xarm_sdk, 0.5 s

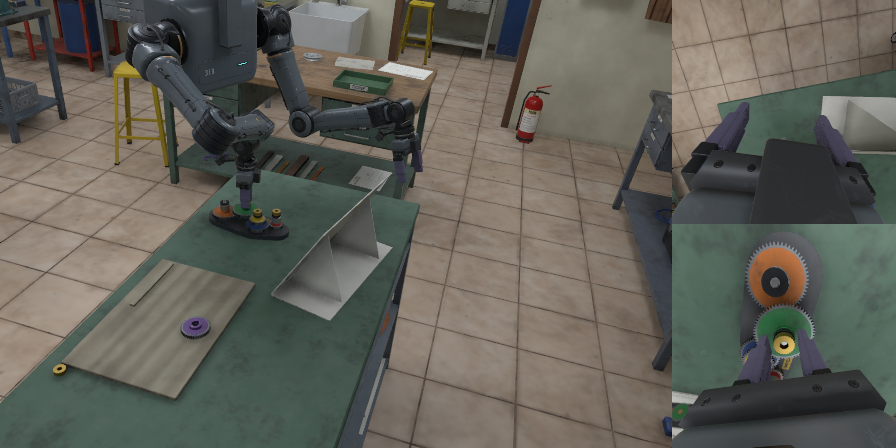R 212 -45 86, 0 0 -100, -58 81 0, 39. L 609 310 211, 34 0 -94, 0 -100 0, 94. Base. Camera 1355 -1163 1031, -48 69 -54, 79 61 8
right.set_servo_cartesian([212.1, -44.7, 86.0, -179.8, 0.0, -144.5])
right.set_gripper_position(349)
left.set_servo_cartesian([608.6, 310.4, 211.2, -179.9, -19.9, 0.1])
left.set_gripper_position(850)
base.move(0.0, 0.0, 0.0)

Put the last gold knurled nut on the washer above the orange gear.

right.set_servo_cartesian([214.7, -57.1, 107.9, -179.8, -0.1, -143.5])
base.move(0.0, 0.1, 0.0)
